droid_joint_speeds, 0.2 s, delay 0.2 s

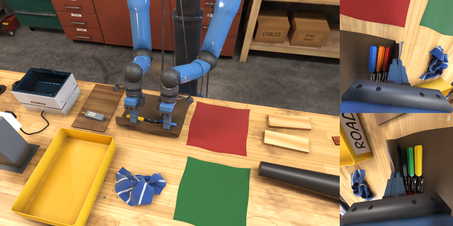R joints -9 16 109 -5 -103 -78, 573 -162 951, 37 -4 -93, -93 9 -37, 2. L joints -27 24 95 -8 -99 -70, 587 -12 951, 37 -3 -93, 93 -8 37, 2. Torso joints 686. Camera 1181 131 1799, -61 -13 -78, -16 99 -4

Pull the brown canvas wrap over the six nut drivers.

[-0.07, -0.27, 0.23, -0.10, 0.30, 0.05, 1.00, -0.11, -0.26, 0.26, -0.17, 0.22, 0.07, 1.00, 0.000]
